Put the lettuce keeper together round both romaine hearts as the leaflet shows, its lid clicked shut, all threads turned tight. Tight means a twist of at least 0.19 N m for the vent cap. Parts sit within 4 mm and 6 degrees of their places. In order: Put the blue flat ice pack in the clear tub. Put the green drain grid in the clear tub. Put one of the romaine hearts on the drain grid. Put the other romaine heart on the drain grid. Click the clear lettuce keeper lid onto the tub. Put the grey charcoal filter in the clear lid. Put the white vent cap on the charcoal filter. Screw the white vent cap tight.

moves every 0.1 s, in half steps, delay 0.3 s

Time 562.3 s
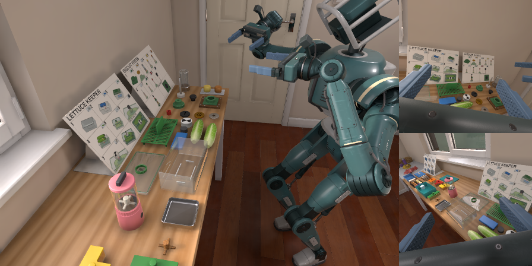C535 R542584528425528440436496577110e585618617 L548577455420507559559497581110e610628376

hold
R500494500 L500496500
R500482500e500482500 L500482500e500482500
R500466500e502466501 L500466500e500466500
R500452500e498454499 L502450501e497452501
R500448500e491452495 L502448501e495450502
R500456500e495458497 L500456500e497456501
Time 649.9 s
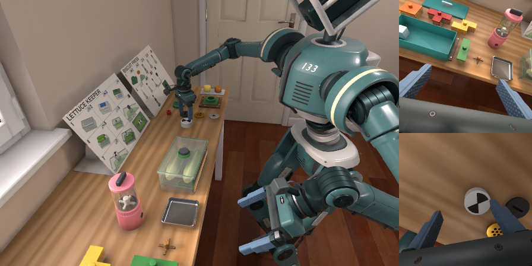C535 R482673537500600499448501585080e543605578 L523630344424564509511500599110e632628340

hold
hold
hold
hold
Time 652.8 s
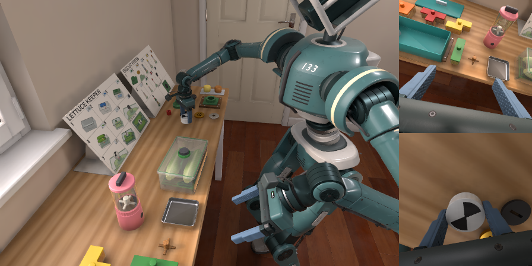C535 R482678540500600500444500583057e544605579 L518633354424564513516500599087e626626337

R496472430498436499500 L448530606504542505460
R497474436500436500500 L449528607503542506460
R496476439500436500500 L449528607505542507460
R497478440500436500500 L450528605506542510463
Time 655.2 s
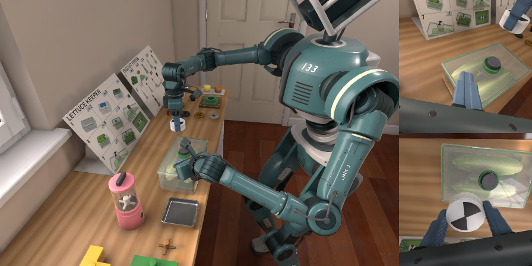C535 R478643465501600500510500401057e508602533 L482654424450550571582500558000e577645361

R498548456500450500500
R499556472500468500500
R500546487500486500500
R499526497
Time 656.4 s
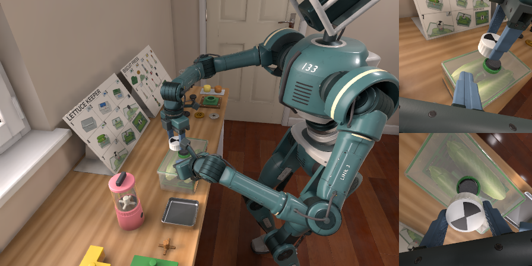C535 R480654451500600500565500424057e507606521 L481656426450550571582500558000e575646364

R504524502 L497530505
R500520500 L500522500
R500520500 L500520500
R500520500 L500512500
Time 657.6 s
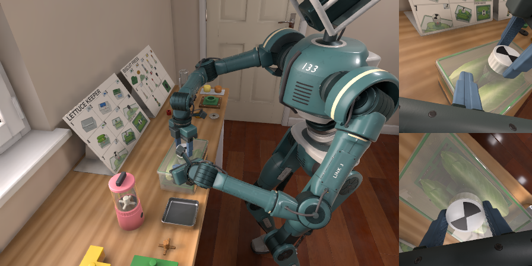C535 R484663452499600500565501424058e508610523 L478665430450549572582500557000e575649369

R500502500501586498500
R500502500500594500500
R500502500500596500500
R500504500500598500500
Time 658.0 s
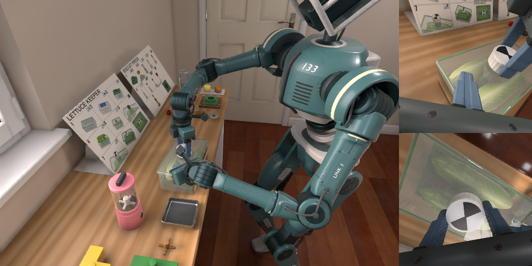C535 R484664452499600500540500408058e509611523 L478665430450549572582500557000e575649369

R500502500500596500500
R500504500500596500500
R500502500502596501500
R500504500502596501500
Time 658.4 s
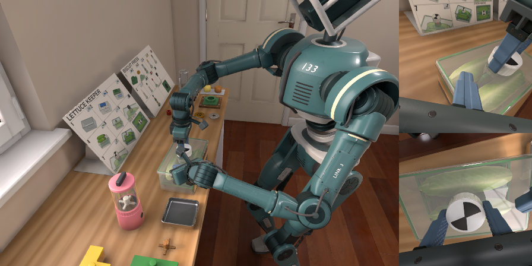C535 R484664452500600500465500406057e510614523 L478665430450549572582500557000e575649369

R500504500500596500500
R500504500500596500500
R500504500500596500500
R500502500500596500500
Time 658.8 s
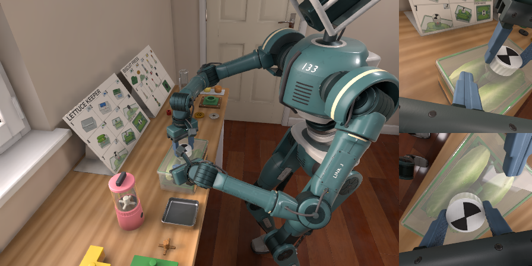C535 R484664452500600500418500443058e510616522 L478665430450549572582500557000e575649369

R500504500500596500500
R500504500500598500500
R500502500500596500500
R500502500501596498500
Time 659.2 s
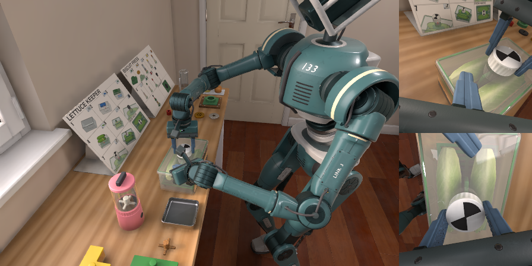C535 R484664452500600500400500508057e511619521 L478665430450549572582500557000e575649369

R500504500502596501500
R500504500502596501500
R500504500500596500500
R500502500500596500500
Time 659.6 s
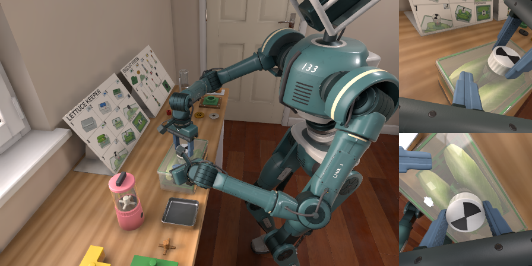C535 R484664452500600500428500570057e513622520 L478665430450549572582500557000e575649369

R500502500500596500500
R500504500500598500500
R500504500500598500500
R500502500501596498500
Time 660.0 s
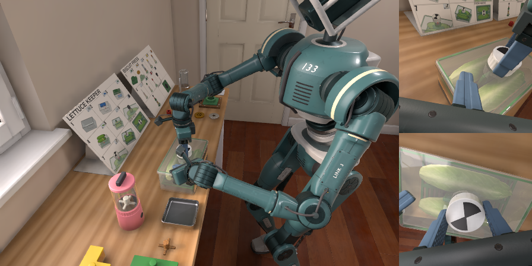C535 R484664452500600500489500599058e515626519 L478665430450549572582500557000e575649369

R501502498501596498500
R501502498500596500500
R501504498500596500500
R500502500500590500500
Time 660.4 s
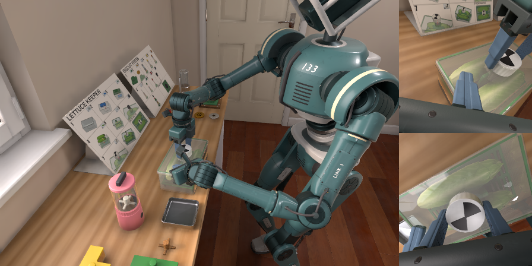C535 R484664452500600500556500583057e517630517 L478665430450549572582500557000e575649369

R500502500500576500500
R500502500500558500500
R501502498500532500500
hold
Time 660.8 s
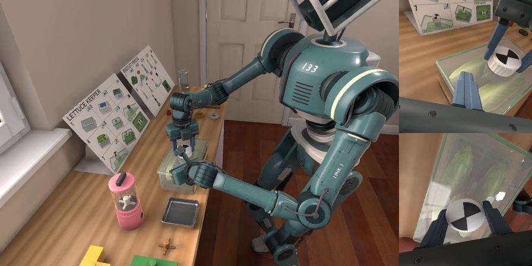C535 R484665452500600499595501530058e520634514 L478665430450549572582500557000e575649369

hold
R500502500500498500511
hold
hold
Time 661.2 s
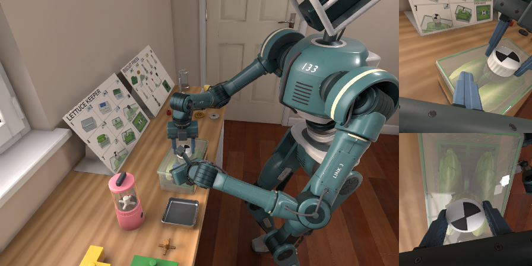C535 R484665452500600499600500503057e521636512 L478665430450549572582500557000e575649369

hold
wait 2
R498500499
R498500499500484500500e492488507
R498500499500462500500e478470520
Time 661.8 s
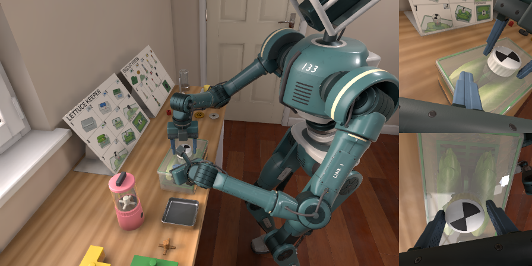C535 R484665452500600499600500503068e521636513 L478665430450549572582500557000e575649369

R498500499500434500500e464446535
R498502499501408498500e456428541
R499502502499394497500
R499500502499390497500
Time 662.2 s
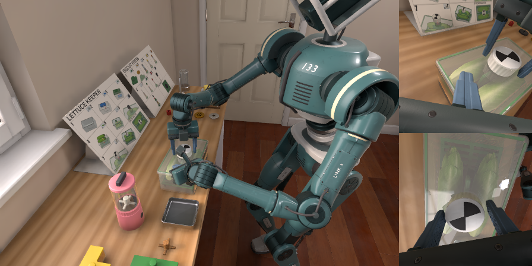C535 R484665452499600500598501522068e517630517 L478665430450549572582500557000e575648369

R500500500498390499500
R498500499498390499500
R500500500498390499500
R498500499500390500500
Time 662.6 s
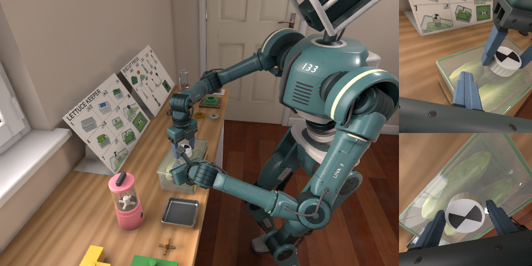C535 R484665452500600500556500583068e512621521 L478665430450549572582500557000e575649369

R500500500500388500500
R498500499500388500500
R500502500498390499500
R500502500498390499500
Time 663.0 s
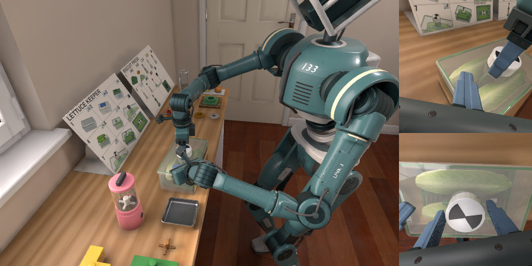C535 R484665452500600500491500600068e511618522 L478665430450549572582500557000e575649369

R500500500498390499500
R498500499500390500500
R497500501500388500500
R497500501500388500500
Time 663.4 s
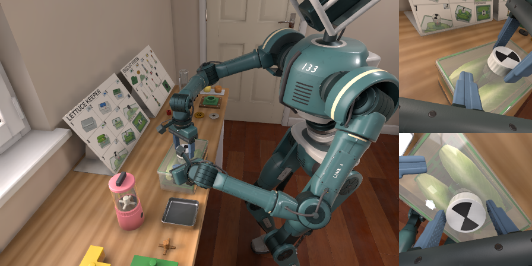C535 R484665452500600500422500563068e509614523 L478665430450549572582500557000e575649369

R500500500501390498500
R500502500501390498500
R498500499498390499500
R499502502498390499500
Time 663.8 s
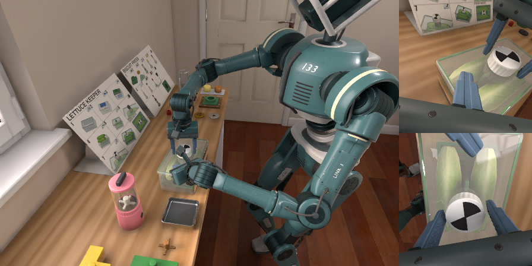C535 R484665452500600500401500488068e508610523 L478665430450549572582500557000e575649369

R498500499500390500500
R498502499501390498500
R499500497499404497500
R500500500498426499500
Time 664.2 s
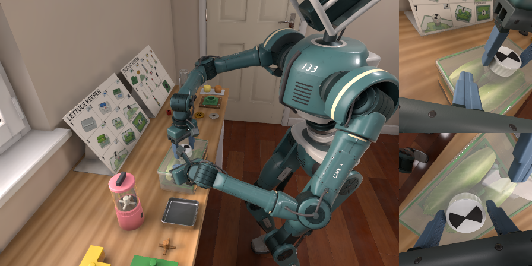C535 R484665452500600500439500421068e508608523 L478665430450549572582500557000e575649369

R499500502500456500500
hold
hold
R500502500500500500500
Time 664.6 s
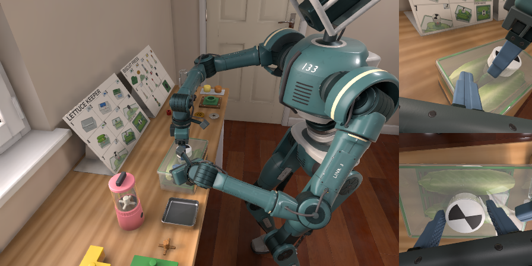C535 R484665452500600500506500400068e507605524 L478665430450549572582500557000e575649369

hold
R500502500500500500483
hold
hold
hold
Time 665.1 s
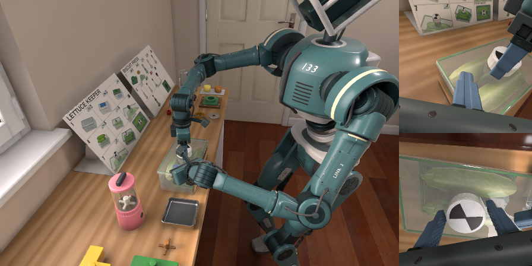C535 R484665452500600500510500400066e507605523 L478665430450549572582500557000e575649369

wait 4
R497502501
hold
hold
R497502501500506500500
R497502501500528500500
R497504501500552500500
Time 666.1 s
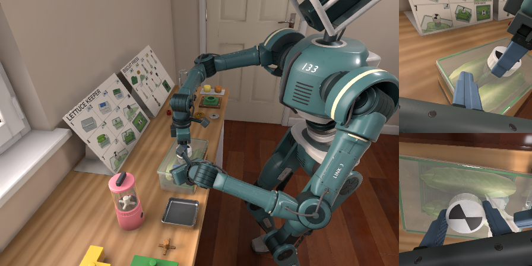C535 R484665452500600500510500400057e507605523 L478665430450549572582500557000e575649369

R497504501500578500500
R497504501502594501500
R497504501502600501500
R497504501500600500500
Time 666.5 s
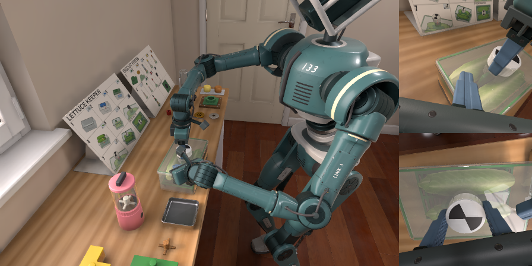C535 R484665452500600500477500403057e507606523 L478665430450549572582500557000e575649369

R496504503502602501500
R496504503502602501500
R496504503502602501500
R498504504502602501500
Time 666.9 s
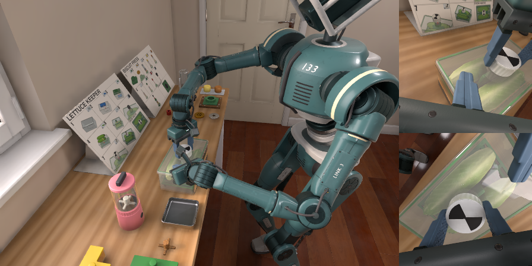C535 R484665452500600500424500434057e508608523 L478665430450549572582500557000e575649369

R499504502502602501500
R499504502502600501500
R499504502502600501500
R499504502503602499500
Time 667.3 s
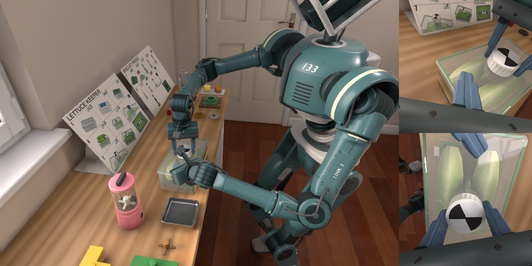C535 R484665452500600500400500510057e508611523 L478665430450549572582500557000e575649369

R499504502503602499500
R499504502502602501500
R499504502502600501500
R499506502502600501500
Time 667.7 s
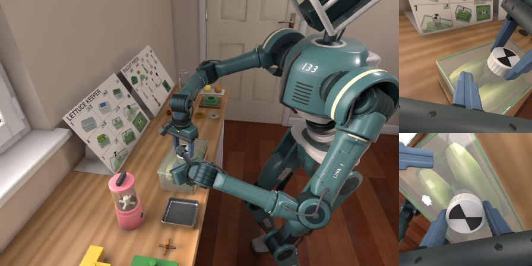C535 R484665452500600500425500566057e509613523 L478665430450549572582500557000e575649369

R499504502502602501500
R499504502503602499500
R500504500503600499500
R500504500502600501500
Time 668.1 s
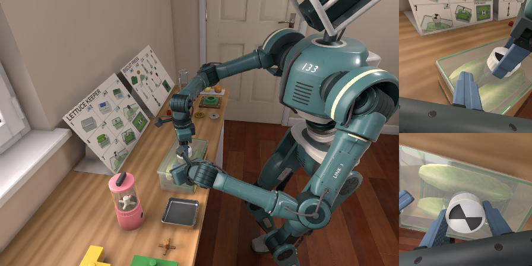C535 R484665452500600499487501599057e510616522 L478665430450549572582500557000e575649369

R500504500503592499500
R500504500503576499500
R500504500501552498500
R500504500501526498500
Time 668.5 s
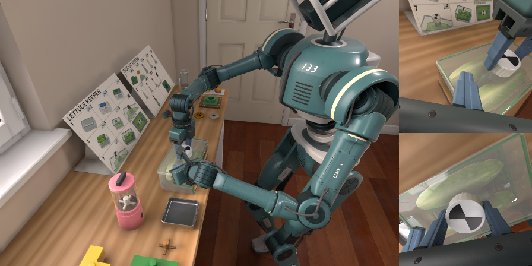C535 R484666452500600499555501584057e511619522 L478665430450549572582500557000e575649369

hold
R498502499500504500500
hold
R498502499500504500512
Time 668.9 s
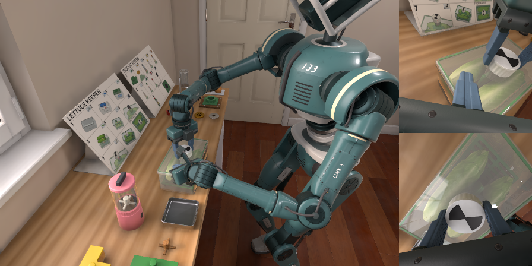C535 R484666452500600500577500564057e512621521 L478665430450549572582500557000e575649369

hold
hold
hold
hold
R500502500
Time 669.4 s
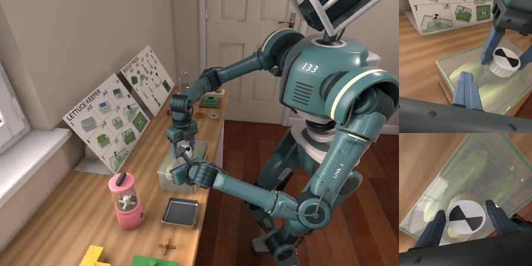C535 R484666452500600500578500563069e512621521 L478665430450549572582500557000e575649369

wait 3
R500480500 L501494498496500498540
R500458500 L504472497496500498540
R500434504e483458507 L508444488498500499540
R503422515e478436520 L517428475500500500540
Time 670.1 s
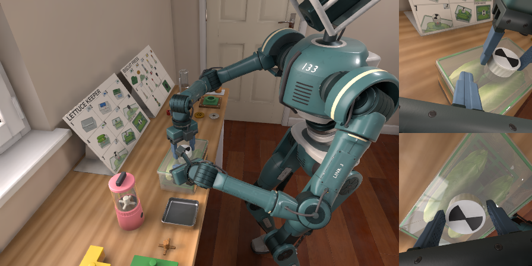C535 R484666452500600500578500563069e512621521 L478665430450549572582500557000e575648368

R510424537e482424547 L526428459
R518436557e492430563 L533436449
R523446568e503438573 L537442447
R523452568e510452568 L535448450
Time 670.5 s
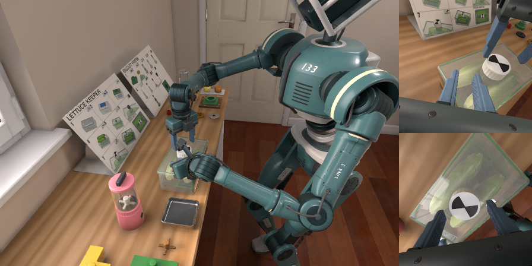C535 R484652454500600499578501563069e508609526 L480654427450550571582500557033e575645362

R519464555 L527458460
R512476538 L519472472
R506488519 L510486485
hold
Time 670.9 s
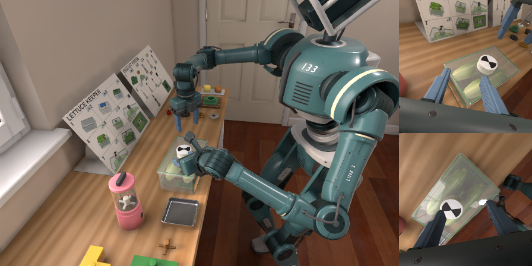C535 R488642466500600499578501563069e509600537 L487643417450550571582500557050e579642355

hold
R500502500
hold
hold
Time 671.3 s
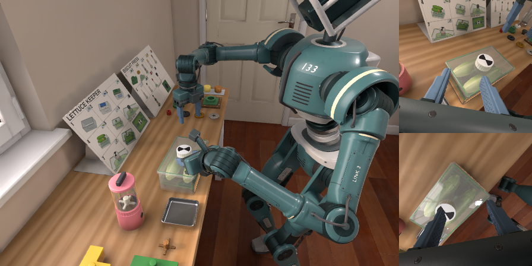C535 R490638471500600499578501563069e511599542 L490639414451550571582500557050e581640352

hold
hold
hold
hold
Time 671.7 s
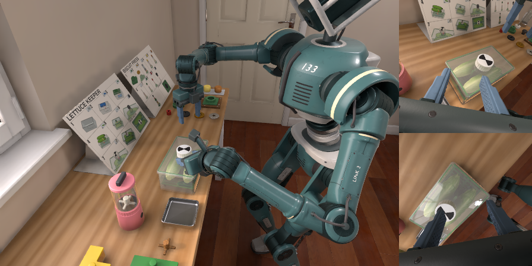C535 R490638471500600499578500563069e511599542 L490639414451550571582500557050e581640352

hold
hold
hold
hold
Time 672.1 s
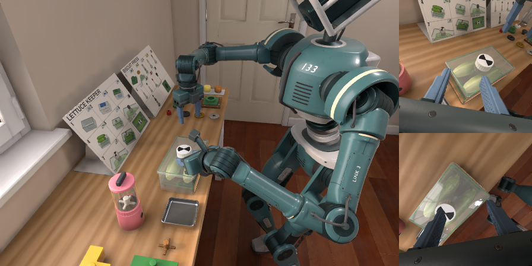C535 R490639471500600499578500563069e511599542 L490639414451550571582500557050e581640352

done
